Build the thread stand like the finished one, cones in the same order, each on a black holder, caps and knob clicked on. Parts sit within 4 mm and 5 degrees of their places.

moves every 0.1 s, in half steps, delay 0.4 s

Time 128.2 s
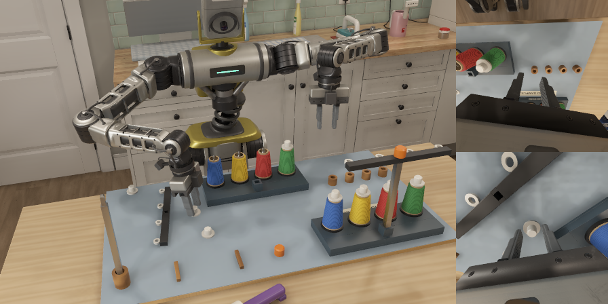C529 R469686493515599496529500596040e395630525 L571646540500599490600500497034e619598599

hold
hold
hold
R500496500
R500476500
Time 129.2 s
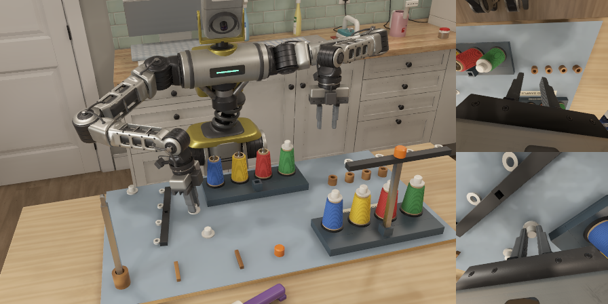C529 R469683493515599496529500596018e395629525 L571646540500599490600500497034e619598599

R572446558
R579460565
R579468568
R578468567e581480468
R576470562e579476472
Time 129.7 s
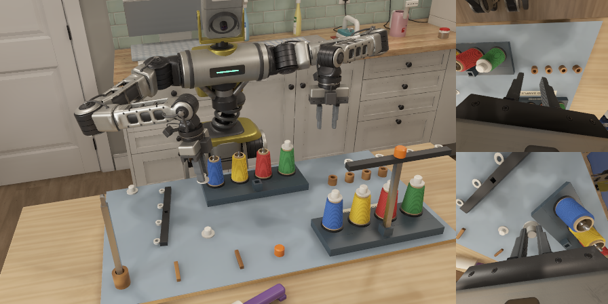C529 R478661501515599495529500596018e400621519 L571646540500599490600500497034e619598599

R568474557
R549480541 L500500500
R530486524
R513494510
hold
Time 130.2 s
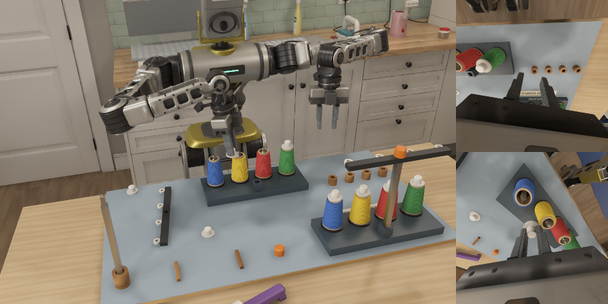C529 R500652520514599495529500596018e421617510 L571647540500599490600500497034e619598599

R500500500
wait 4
R492512506
R484524513
R487530510
R496532504
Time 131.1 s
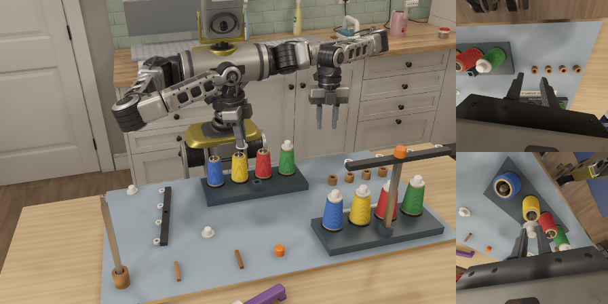C529 R505650524515599496529500596018e430614508 L571647540500599490600500497034e619598599

R500528500
R500520500
R499510501
R499510501
hold
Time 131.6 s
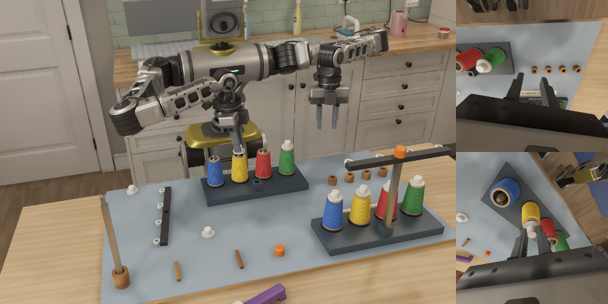C529 R503656526515599496529500596018e428618509 L571647540500599490600500497034e619598599

hold
R500518500
R500526500
R497534500
R497538500
R496538501
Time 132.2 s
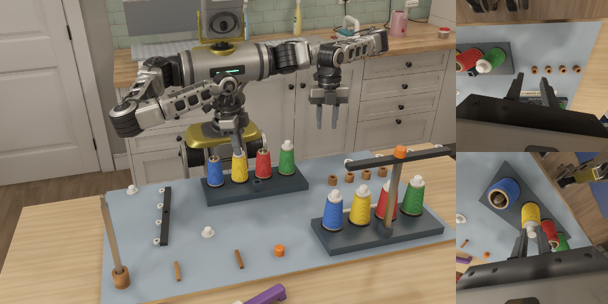C529 R503657526515599495529500596018e427619509 L571647540500599490600500497034e619598599

R496536501
R497528500
R497518500
R497510500
R496506501
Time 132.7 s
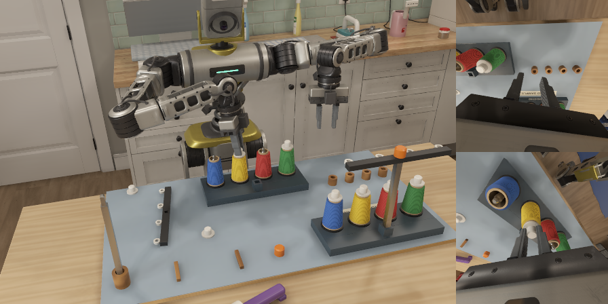C529 R503658526517598494530501596018e427620509 L571646541500599490600500497034e619598599

R497504503
hold
hold
R499500501
R499498501
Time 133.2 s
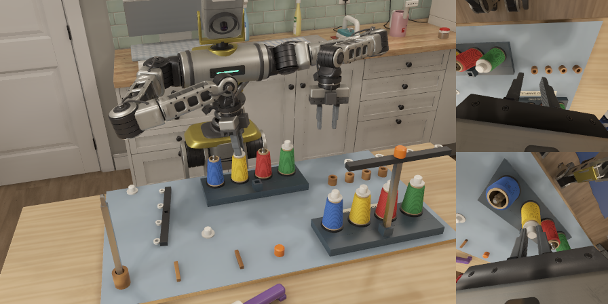C529 R503658526516599495529500596018e427620509 L571647540500599490600500497034e619598599

hold
hold
R499498501501500501516
hold
R500500500
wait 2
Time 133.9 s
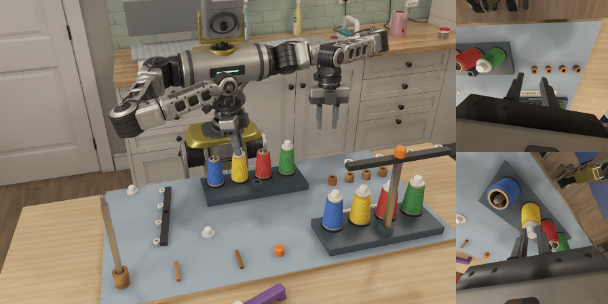C529 R503658526515599495529500596018e427619509 L571646540500599490600500497034e619598599

hold
R497480500
R493460496
R484460476500506500500
R475476455500514500500
R469504432500520500500
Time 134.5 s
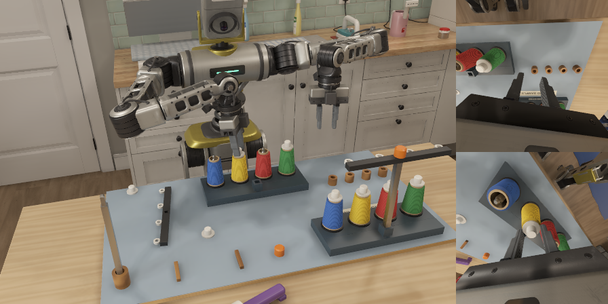C529 R503657526514599496529500596034e427619509 L571647540500599490600500497034e619598599

R465530416500522500500
R462544411500524500500
R465548411499524499500
R465548411497522500500
R465548411499522501500
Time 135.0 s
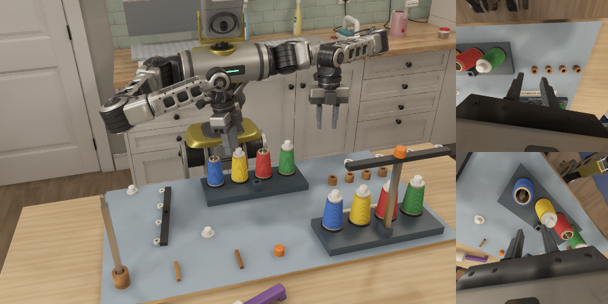C529 R497652515514599494540500592034e421616510 L571646540500599490600500497034e619598599

R466548412500524500500e484508507
R465548414500524500500e492510506 Le499492501
R466542418497522500500e496514504
R472538429497520500500e501510501
R480528449500514500500e507508499
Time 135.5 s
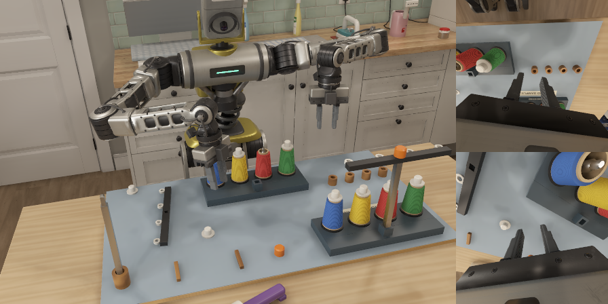C529 R487665490512599492559499581034e412622513 L571647540500599490600500497034e619598599

R489516469500508500500
R494508486
hold
hold
hold
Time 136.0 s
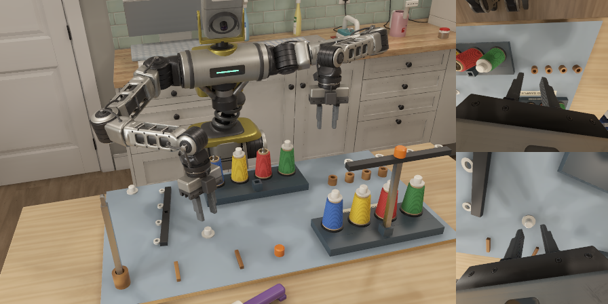C529 R480675471511599490572499569034e412625514 L571646540500599490600500497034e619597599

hold
R501516499500502500506
R503530497
R503540497
R503540497
R501534499
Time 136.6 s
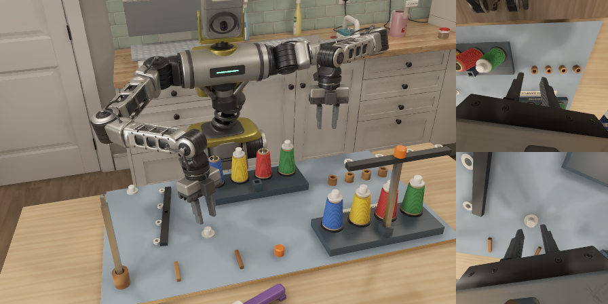C529 R479676470510599489573500568037e412625514 L571647540500599490600500497034e619597599

R501522499
R501510499
hold
hold
R500500500499500499460
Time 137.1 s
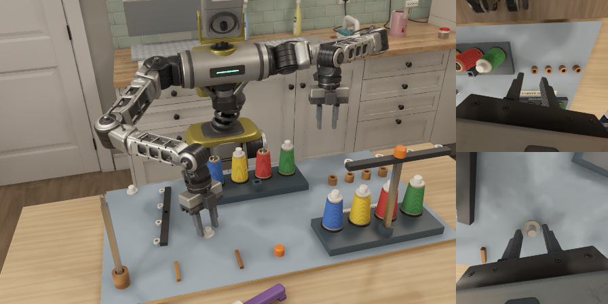C529 R480686469510599489574500568040e413629514 L571647540500599490600500497034e619597599

hold
hold
hold
R500498500
R501490504
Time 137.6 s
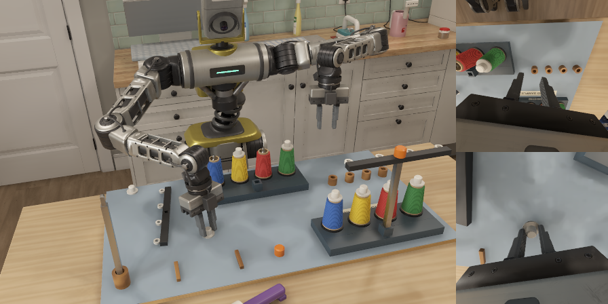C529 R480687469511599488574500568019e413630515 L571647540500599490600500497034e619597599

R507482510
R523474528
R539466551
R549458567501498501500
R555456572
R558456575e531482486
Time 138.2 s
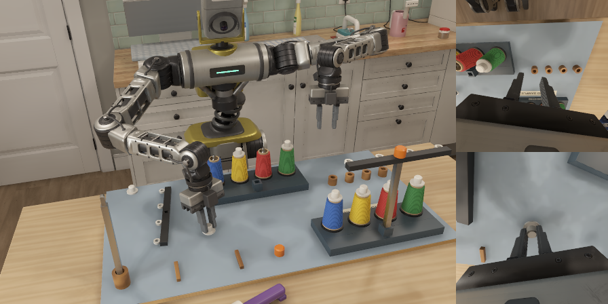C529 R481684471511599488574500568019e413630515 L571647540500599490600500497034e619597599

R556456576
R556454576
R556454574
R556456574
R556456576
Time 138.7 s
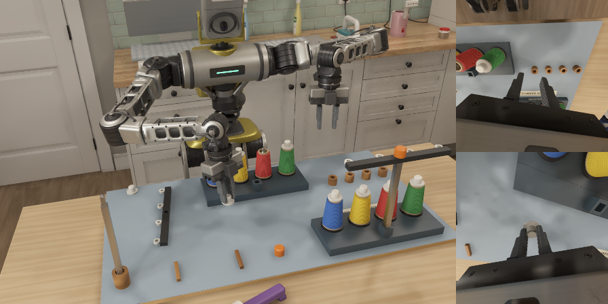C529 R495673490511599489573500568019e418626512 L571647540500599490600500497034e619597599

R556454576
R556454574e572468496
R552460567e566448499
R545466559e555450502
R532474544
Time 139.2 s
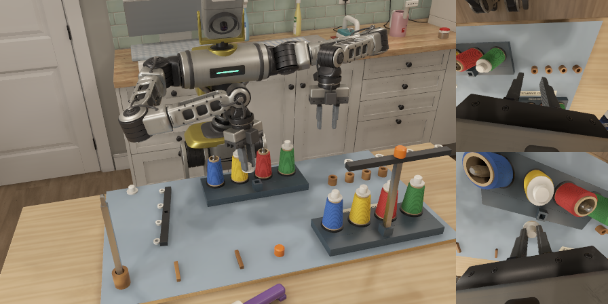C529 R511660511511599489573500568019e433622509 L571647540500599490600500497034e619597599

R518484527
R508492511
hold
hold
hold
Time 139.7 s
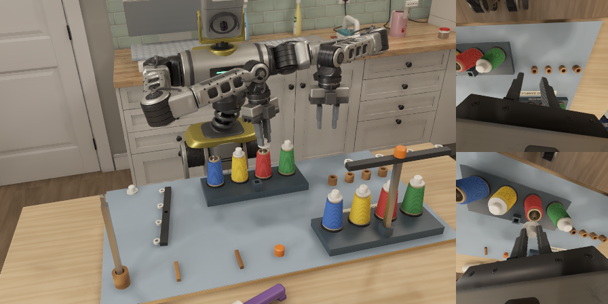C529 R522650527510599489573500568019e450612509 L571647540500599490600500497034e619597599

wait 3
R496512510
R490524518
R493530513
R497532503
R500526500
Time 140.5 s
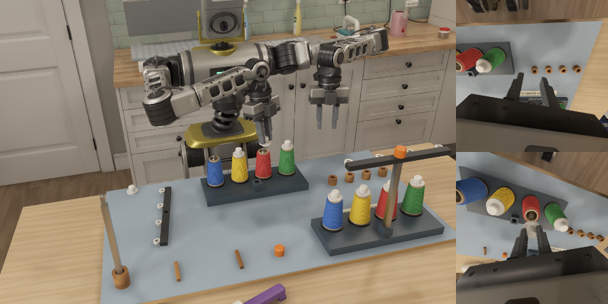C529 R523650528511599489573500568019e451611509 L571647540500599490600500497034e619597599

R500520500
hold
R499508501500500500500
hold
hold
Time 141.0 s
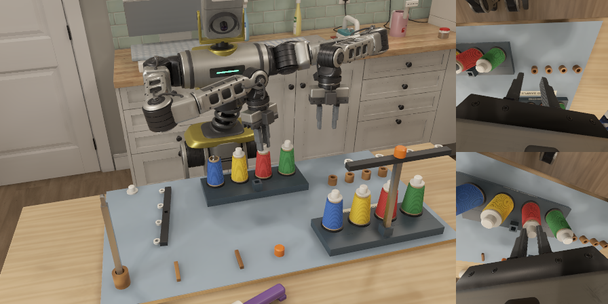C529 R522657530511599489573500568019e450615509 L571647540500599490600500497034e619597599

R500518500
R500526500
R499534501
R497538500
R497536500
hold
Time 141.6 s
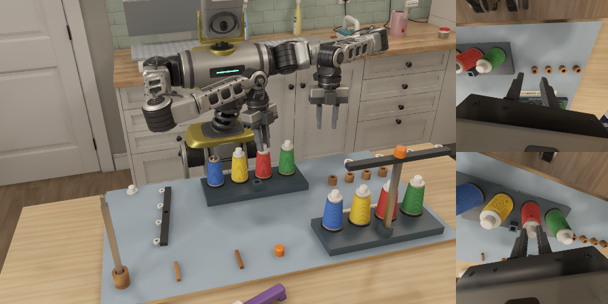C529 R522658530512599488573499568019e450616509 L571646540500599490600500497034e619597599

R497526500
R497518500
R499510501
R499504501
hold
hold
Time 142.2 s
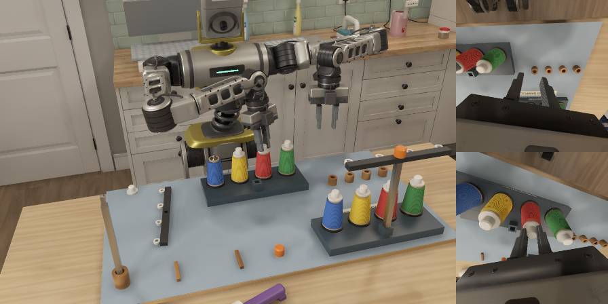C529 R522658530512598487573500568019e450616509 L571647540500599490600500497034e619597599

R499500501
R499498501
hold
R499498501
hold
hold
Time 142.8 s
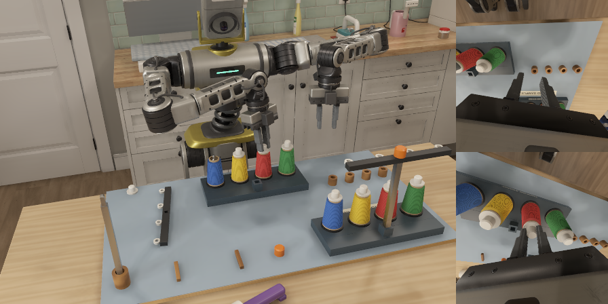C529 R522658530511599488573500568019e450616509 L571646540500599490600500497034e619597599

R499500501501500501515
hold
hold
hold
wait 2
R497480503
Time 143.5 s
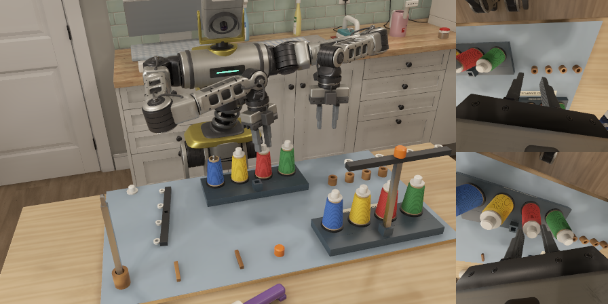C529 R522658530511599489573500568034e450616509 L571646540500599490600500497034e619597599

R489460503500502500500
R467454501501508501500e473452496 Le500500500
R442462498503516503500e451448496
R417484496504524504500
R402506493508528506500
R398518491508528506500
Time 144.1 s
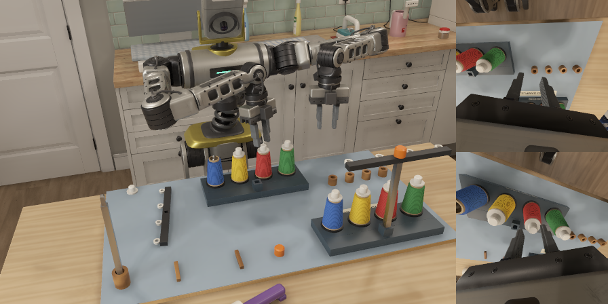C529 R520652531511599489574500567034e450614509 L571647540500599490600500497034e619597599

R398524491508528506500
R398524491508528506500
R400524493508528503500
R401524491508530503500
R401524491508530506500
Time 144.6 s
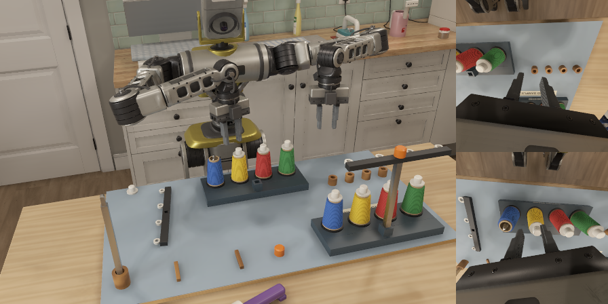C529 R495651529505600493588500548034e429610508 L571647540500599490600500497034e619597599

R400524493508528503500
R400524493508528503500
R401524491508528503500
R401522491510528501500
R401522491508530500500
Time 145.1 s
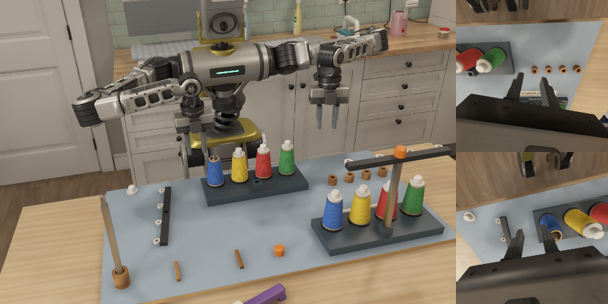C529 R468658527500600500598500522034e399615519 L571647540500599490600500497034e619597599

R401524491508530500500
R401526491508528500500
R405528493508528500500
R417534493507524501500
R431538493506520500500
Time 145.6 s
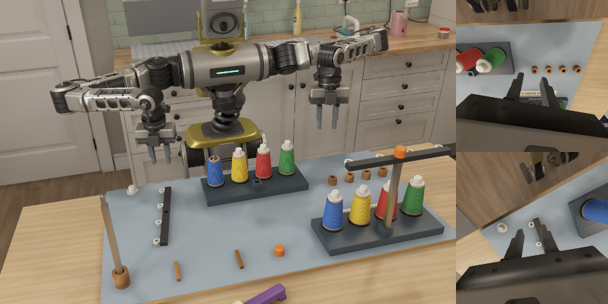C529 R440664524501600509600499494034e374615544 L571647540500599490600500497034e619597599

R459536496503512500500
R482526499500506500500
R494514500
hold
hold
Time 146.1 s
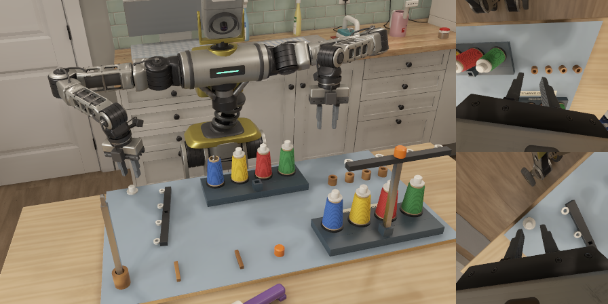C529 R417673522505599515596500472034e365611565 L571647540500599490600500497034e619597599

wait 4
R501500499
R503500497
R501500499
hold
hold
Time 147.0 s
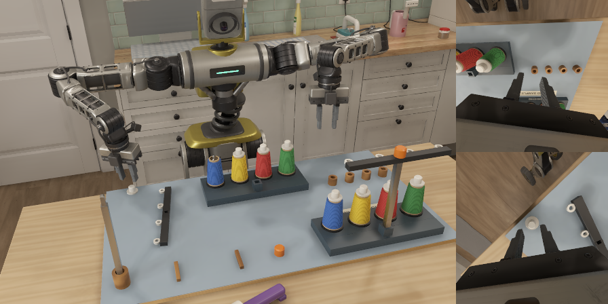C529 R416676522505599515596500470034e365610566 L571647540500599490600500497034e619597599

R500516503500500500506
R501532504
R501540504
R500540506
R500532506
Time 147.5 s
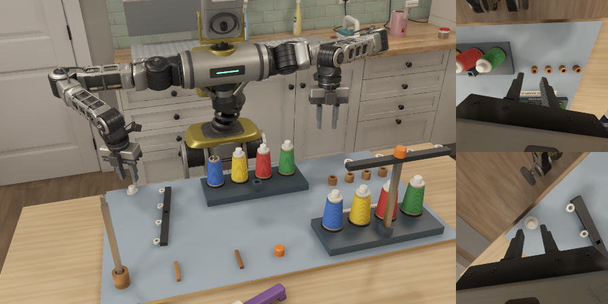C529 R416676522505599515596500470034e365611566 L571647540500599490600500497034e619597599

R501522504
hold
R500502500
hold
hold
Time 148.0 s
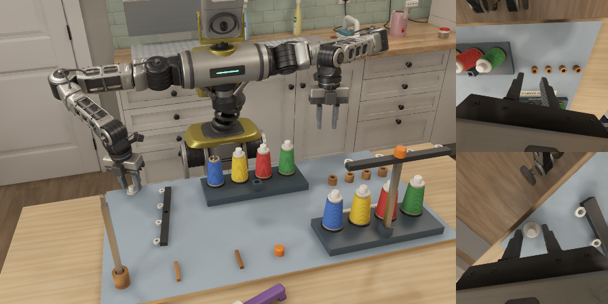C529 R417686523505599515596500470040e365611565 L571647540500599490600500497034e619597599

R500500500501500501460
hold
hold
hold
R503496500
R506486500
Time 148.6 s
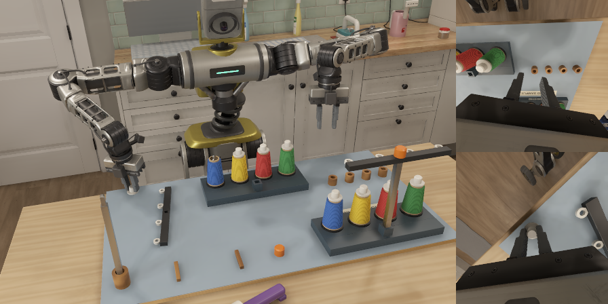C529 R417687523504599516596500470019e366612564 L571647540500599490600500497034e619597599

R524474499500502500500
R552464499499506499500
R575458499500508500500
R585452497500510500500
R591448497500512500500e528512427
R592448499501512499500
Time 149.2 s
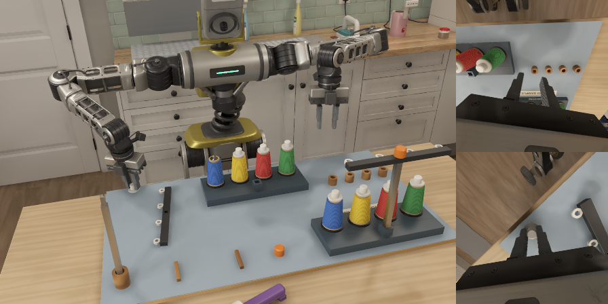C529 R419684523505599515595500470019e366612563 L571646540500599490600500497034e619597599

R592448499501512499500
R592448499500512500500
R592448499500512500500
R592448499501512499500
R588450497501512499500
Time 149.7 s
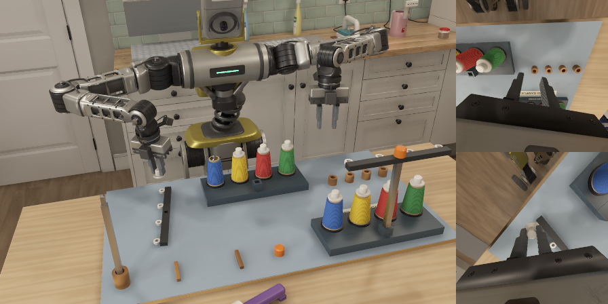C529 R442670523506599515592500461019e373616545 L571646540500599490600500497034e619597599

R581454499499510499500
R564462499499508499500
R544474499
R524488499500502500500
R508496500500502500500
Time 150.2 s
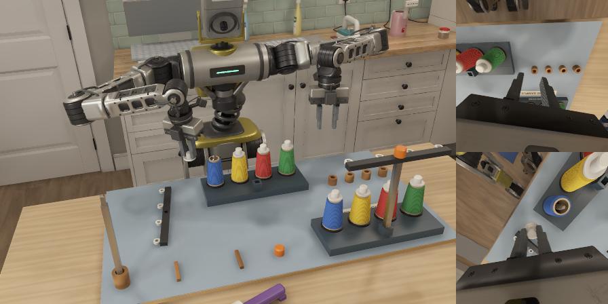C529 R467656523508599514587501451019e393616523 L571647540500599490600500497034e619597599

R500500500
hold
hold
hold
hold
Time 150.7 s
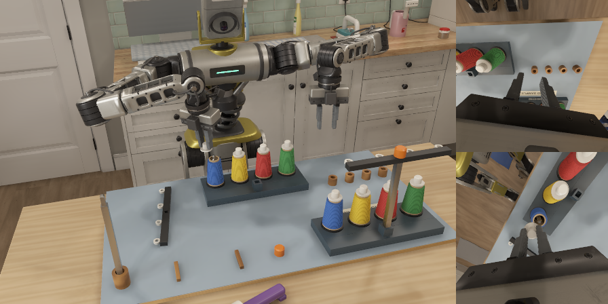C529 R478650523508599513585500447019e404613516 L571647540500599490600500497034e619597599

hold
hold
hold
R499500501
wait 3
R516504499
R528510497
R527520499e518502490
R518526499
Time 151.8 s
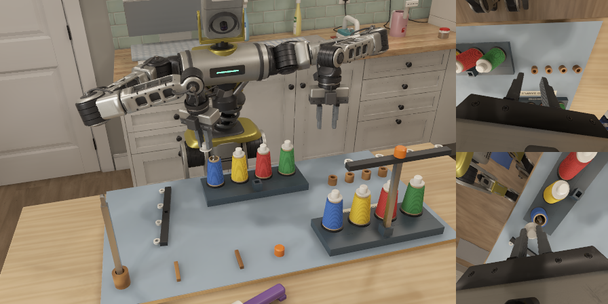C529 R478650523509599513585500447019e403613516 L571647540500599490600500497034e619597599

R508526500
R503522500
R500518500
R500516500
R500510500
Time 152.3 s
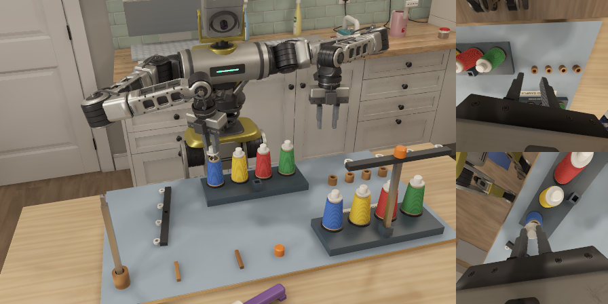C529 R483654522508599513585500447019e408614514 L571646540500599490600500497034e619596599

hold
hold
R499518501
R499526501
R497532500
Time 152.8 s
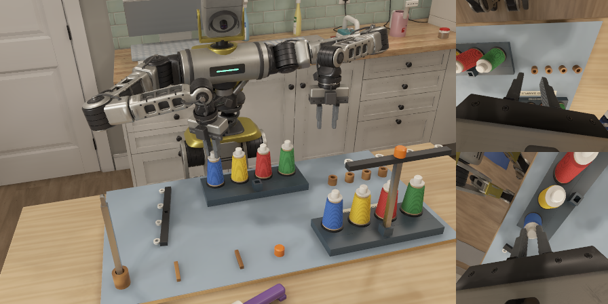C529 R484657522509599513585500447019e408616514 L571647540500599490600500497034e619596599

R497538500
hold
hold
R499526501
R499516501
R499508501
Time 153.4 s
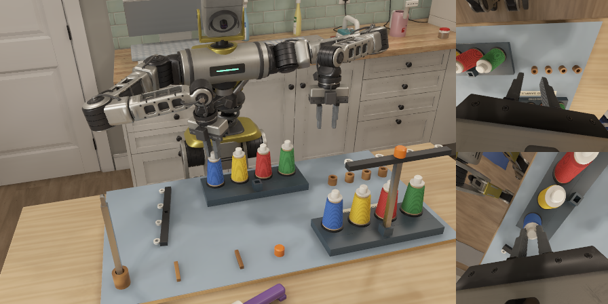C529 R484658522509599513585499447019e407616515 L571646541500599490600500497034e619596599

R499504501
R499502501
L500500500
hold
hold
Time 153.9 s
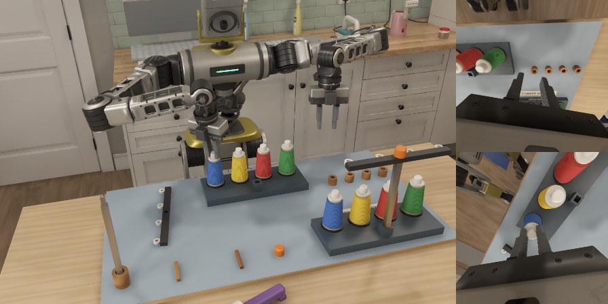C529 R484658522509599513585499447019e408617515 L571647540500599490600500497034e619597599

R499500501
R497498503
hold
hold
hold
R499498501501500501515
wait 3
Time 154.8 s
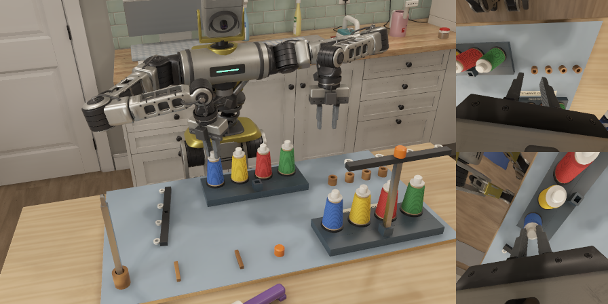C529 R484658523509599513585499447019e407616515 L571647540500599490600500497034e619597599

hold
hold
R499486496
R493470487499498501500
R476460465494490503500
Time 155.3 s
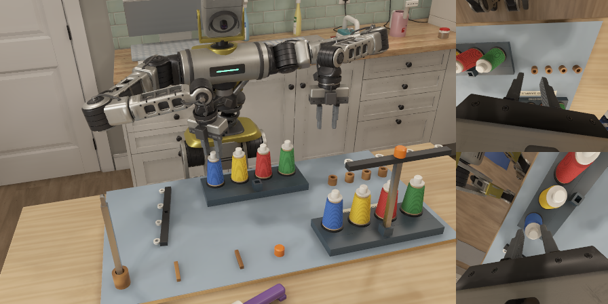C529 R483658523509599513585500447034e408616515 L571647540500599490600500497034e619597599

R459458439490484504500
R449460424487482507500
R444464418486480508500e475468514
R442464414484478507500e476462516
R444464412483478506500e479466516
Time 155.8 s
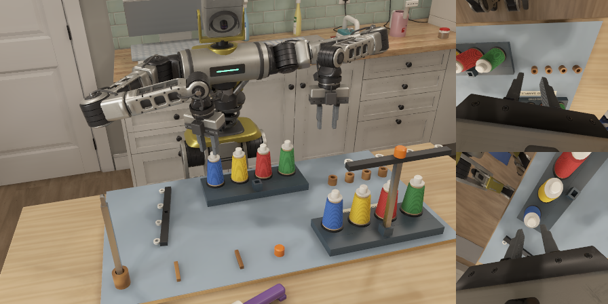C529 R480651517507599511587499451034e407613515 L571647540500599490600500497034e619597599

R444464412482478507500e480476514
R445464414482476507500e487486510
R445464414483476506500
R445464414483478503500
R445464414482478501500
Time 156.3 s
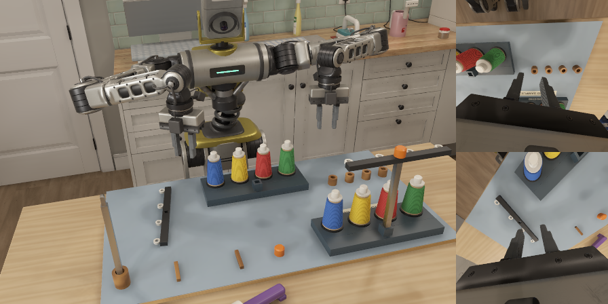C529 R464640494500600497595499469034e400605519 L571647540500599490600500497034e619597599

R446464412480478503500
R446462412480478503500
R448462414482478501500
R449462412483478500500
R449464412482478499500
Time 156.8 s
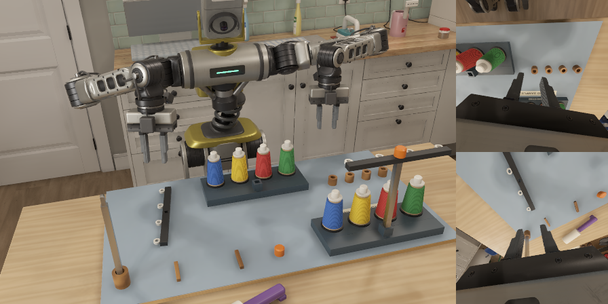C529 R449630470499598481600499490034e396602521 L571647540500599490600500497034e619597599

R454466419482478499500
R461468429484480499500e516482496
R473476448487486499500
R485486467492492500500
R494494483
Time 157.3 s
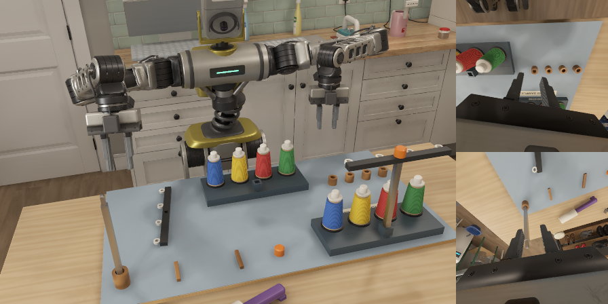C529 R434620446505594466599499511034e398599521 L571647540500599490600500497034e619597599

hold
hold
hold
hold
R501524493500500500506
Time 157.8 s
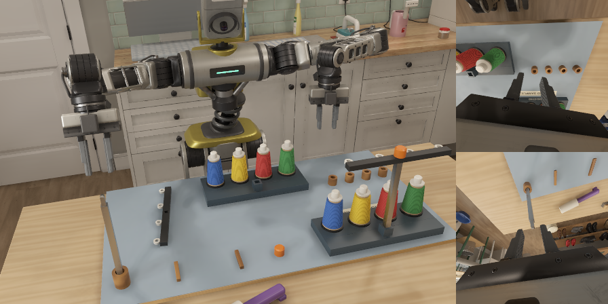C529 R429616435509591459598500520034e402596519 L571647540500599490600500497034e619597599

R503548483
R503576472500498500500
R506592466
R506588469499498499500
R506572475499498499500
